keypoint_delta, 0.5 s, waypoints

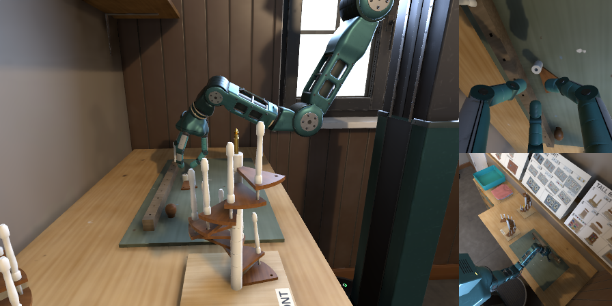R -139 257 775, -25 97 -7, 67 12 -73, 31, tips 0 -24 153, 21 12 153, -21 12 153. Base. Camera 337, 0 28 96, 100 1 0

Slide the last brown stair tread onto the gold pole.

R494513514504501500497500505t500501500i500500500m500500500 B500500500
